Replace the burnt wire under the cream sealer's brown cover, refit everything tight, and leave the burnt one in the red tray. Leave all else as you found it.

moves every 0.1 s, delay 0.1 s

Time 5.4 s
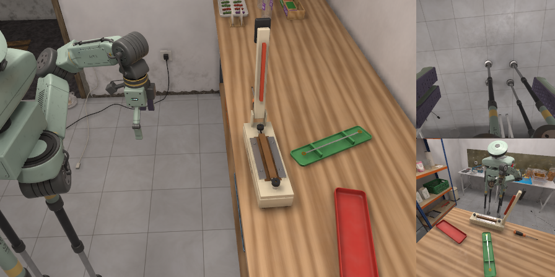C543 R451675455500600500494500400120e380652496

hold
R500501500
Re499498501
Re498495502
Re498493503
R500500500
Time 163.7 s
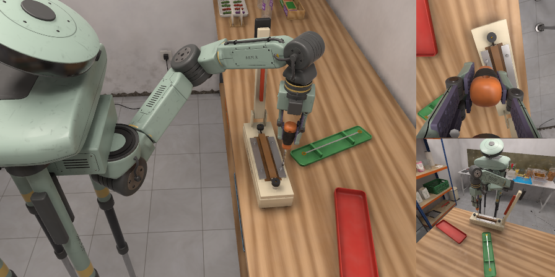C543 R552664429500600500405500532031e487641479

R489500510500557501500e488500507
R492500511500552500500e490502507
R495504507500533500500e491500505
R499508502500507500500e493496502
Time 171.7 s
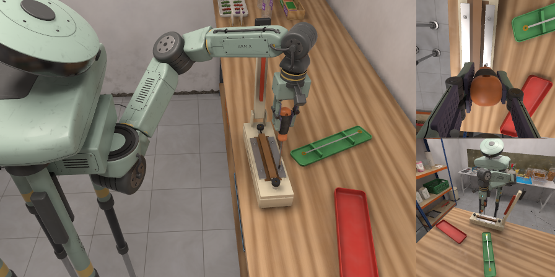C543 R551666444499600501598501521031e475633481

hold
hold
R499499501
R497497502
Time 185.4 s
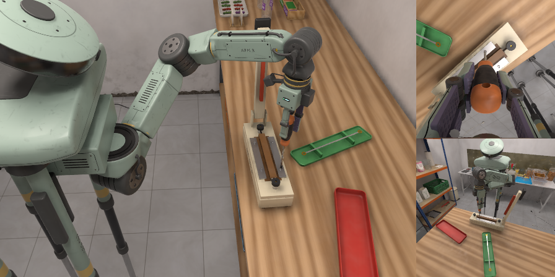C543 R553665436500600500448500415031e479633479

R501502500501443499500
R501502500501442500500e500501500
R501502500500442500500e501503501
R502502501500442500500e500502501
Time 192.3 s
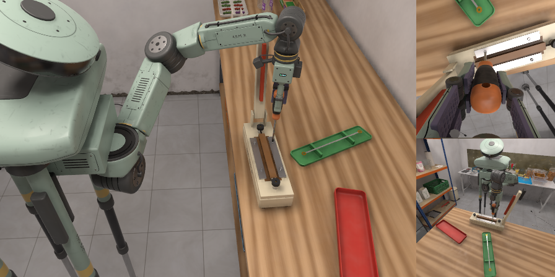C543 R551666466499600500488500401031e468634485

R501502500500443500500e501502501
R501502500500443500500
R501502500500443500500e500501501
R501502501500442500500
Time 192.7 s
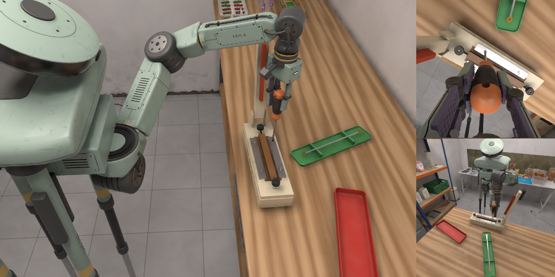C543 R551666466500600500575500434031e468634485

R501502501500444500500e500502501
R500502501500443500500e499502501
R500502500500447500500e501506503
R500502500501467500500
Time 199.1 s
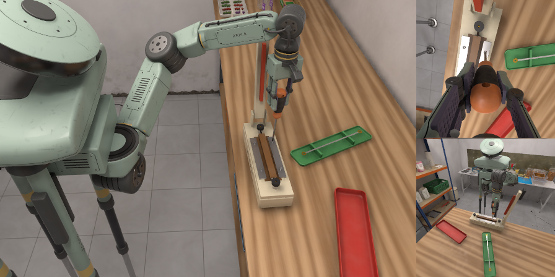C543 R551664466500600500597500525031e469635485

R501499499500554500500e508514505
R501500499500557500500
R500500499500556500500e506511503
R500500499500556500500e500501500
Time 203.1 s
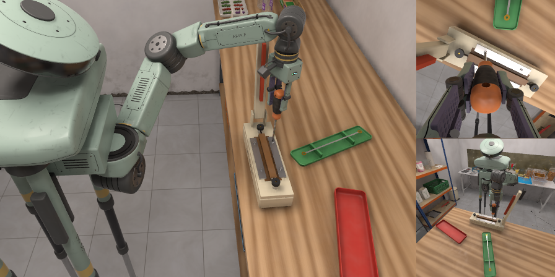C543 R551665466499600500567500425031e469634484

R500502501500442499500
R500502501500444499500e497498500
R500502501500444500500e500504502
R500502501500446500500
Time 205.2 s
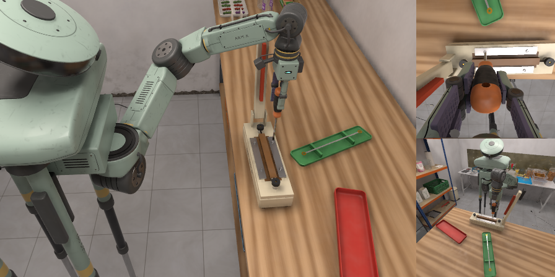C543 R551664465500600500493500400031e473641487

R499499500500556499500e500504502
R499500500500556499500e498500501
R500500500500557500500e500500500
R499499500500556500500e499498499
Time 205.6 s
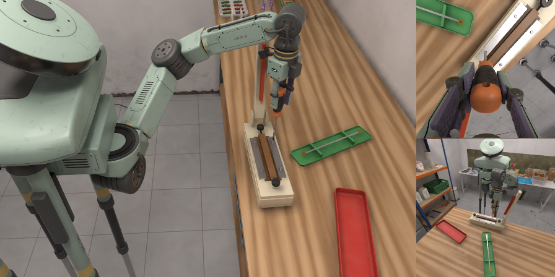C543 R551664466500600500421500439031e472642487

R499500500500557500500e500500500
R499500501500557500500e498498500
R500500500500556500500e499499500
R500500501500558500500e499500500
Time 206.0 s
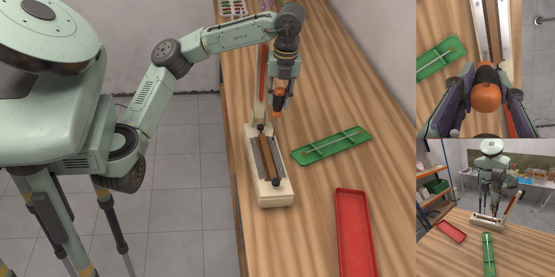C543 R551664466500600500405500530031e472641487

R500500501500557500500e499500500
R500499501500556499500e501503501
R500500501500553499500e498498500
R500504500500534500500
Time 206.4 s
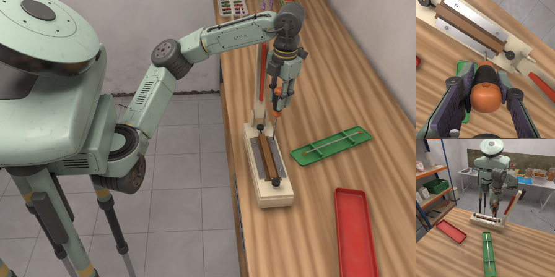C543 R551663466500600500451500587031e472642487

R500507500500508500500
R500506500500478500500e495496500
R500503499500455500500e492487497
R500502499500445500500
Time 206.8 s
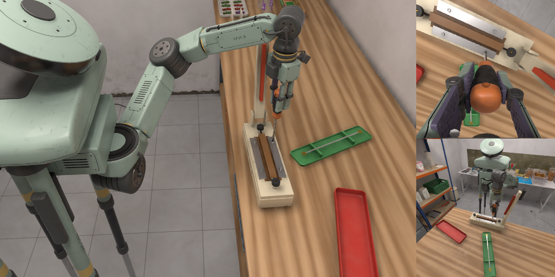C543 R551665466500600500447500585031e471641487

R500502499500442500500
R501502499499443500500
R501502499499442500500e499496498
R501502499499444500500
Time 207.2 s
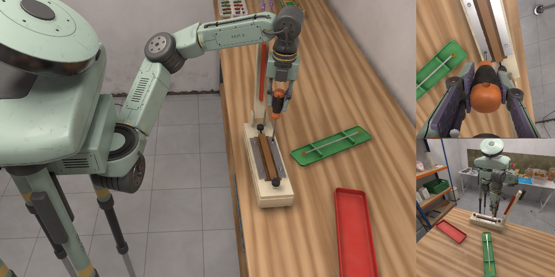C543 R551665466500600500401500515031e468636486

R501502499499443500500e501501500
R501502499499443500500
R502502500499443500500e502502501
R501502500499444500500
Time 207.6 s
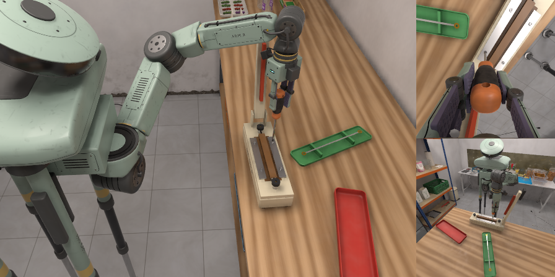C543 R551665466500600500424500435031e468634485

R501502500500443500500e501502501
R501502500500442500500
R501502500499444500500e501502501
R501502501499443500500
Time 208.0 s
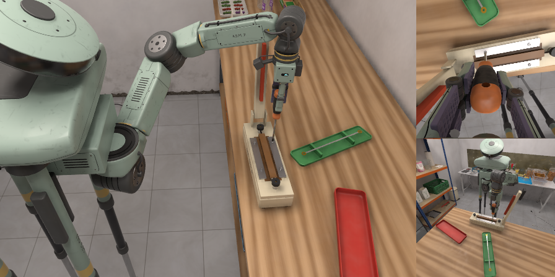C543 R551665466500600500499500400031e468634485

R501502500500443500500e501502501
R501502500500443500500
R501502501500443500500e501504502
R500502501500442500500
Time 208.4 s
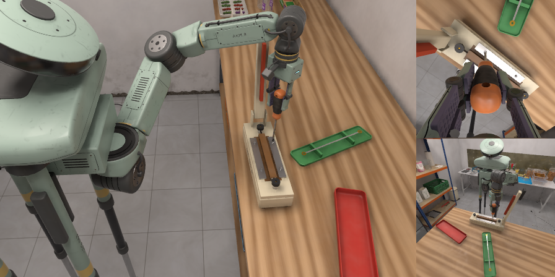C543 R551665466500600500581500442031e469634485

R500502501500443500500e498501501
R500502501500443500500e499504502
R500502501500448500500
R500502500500467500500
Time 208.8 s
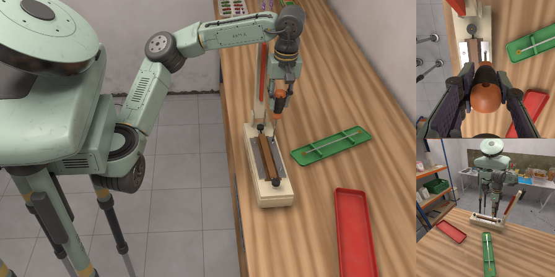C543 R551665466500600500599500513031e469635485

R500502500500488500500
hold
hold
R500498500
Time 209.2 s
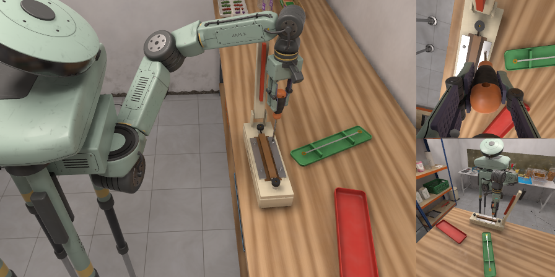C543 R551665466500600500595500532031e468633484

R500494500500504500500e503506502
R500494500500524499500e507511504
R501497500500545500500e508513504
R501499499500555500500
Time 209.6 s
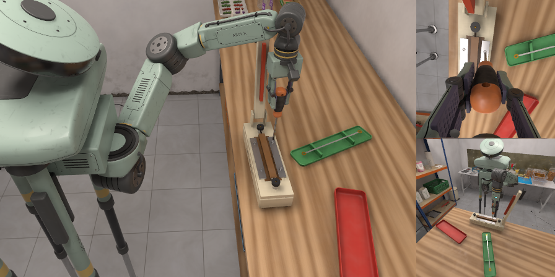C543 R551663466500600500600500507031e469636485

R501500499500556500500e509514504
R500500499500556500500e506509502
R500500499500555500500e503502500
R500500499500556500500e499497499
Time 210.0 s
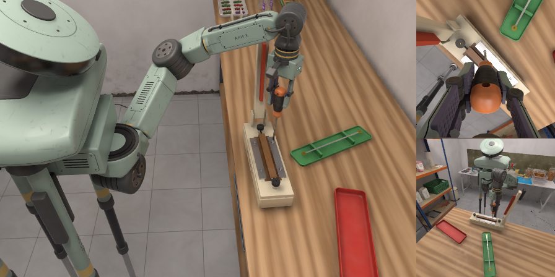C543 R552663466500600499571500430031e473641487

R500499499500556500500e500501500
R499499500500557499500e498498500
R499500500500556499500e499501501
R499500500501556500500e499499500
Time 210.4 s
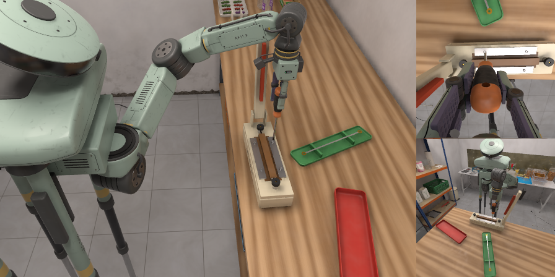C543 R551663466500600500494500400031e473641487

R500500499501557500500e500500500
R499499499500556500500e500500500
R499500500500556500500e499500500
R499500501500556500500e500502501
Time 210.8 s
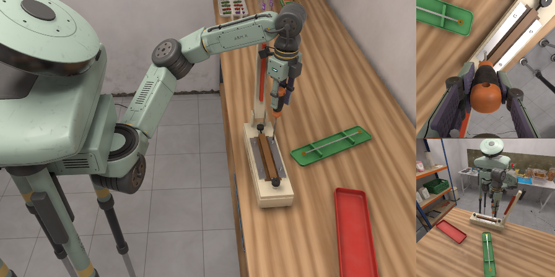C543 R551663465500600500420500440031e473641487

R499500500500556500500e499499500
R500500500500557500500e499500500
R499499501500557500500e498496499
R500499501500556500500e500502501
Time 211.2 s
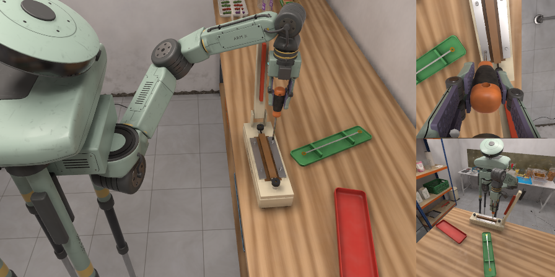C543 R551663465500600500402500521031e472641487

R500500501500556500500e499500500
R500501501500556500500e500501500
R500500501500552500500e502506502
R500504500500534500500e501506503
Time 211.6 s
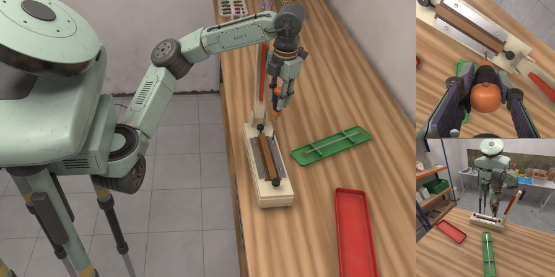C543 R551663466500600500450500587031e472641487

R500508500500509500500e495497501
R500506500500478500500e489486497
R500502499500455500500e491485496
R500502499500445500500
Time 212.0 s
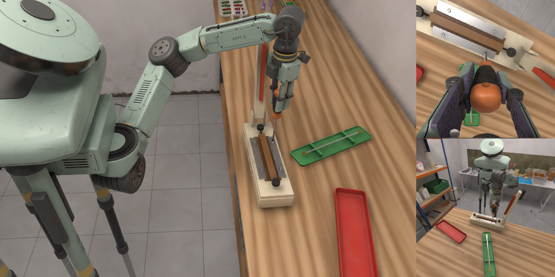C543 R551665466500600500446500584031e470640487

R500502499500444500500
R500502499500442500500
R501502499499443500500e498496498
R501502500499443500500e500499499
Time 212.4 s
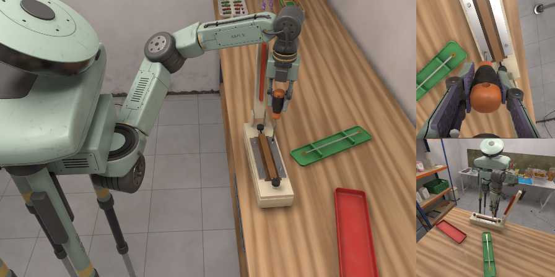C543 R551665465500600500401500515031e468635486

R501502500499444500500e501501500
R501502500500443500500e501501500
R501502499500444500500e501500500
R501502500499443500500e501500500
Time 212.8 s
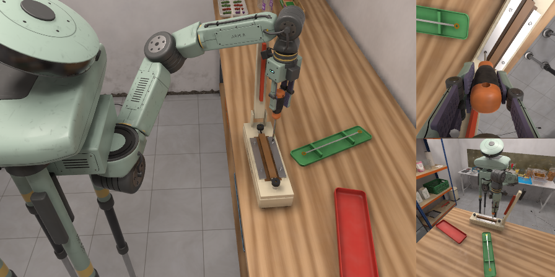C543 R551665465500600500424500435031e468635485

R501502500499443500500e501500500
R501502500499443500500e502500500
R501502500500442500500e501500500
R501502500500443500500e502504502
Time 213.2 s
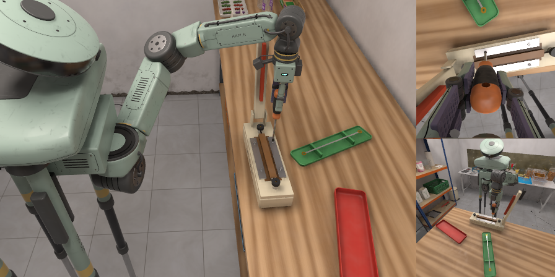C543 R551665466500600500499500400031e468634485

R501502501500444500500
R501502501499442500500e501502501
R501502501500444500500
R500502500500444500500e498499500
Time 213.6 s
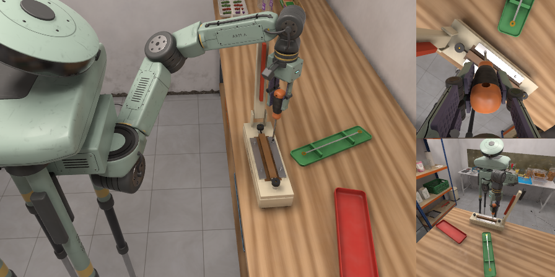C543 R551665466500600500575500434031e469635485

R500502501500443500500e500505503
R500502501500443500500
R500502501500447500500e500504502
R500502500500467500500
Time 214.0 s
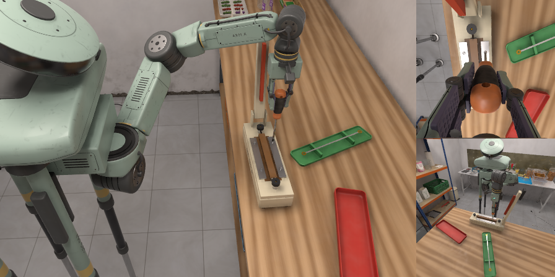C543 R551665466500600500599500512031e468634485

R500502500500487500500
hold
hold
R501489500
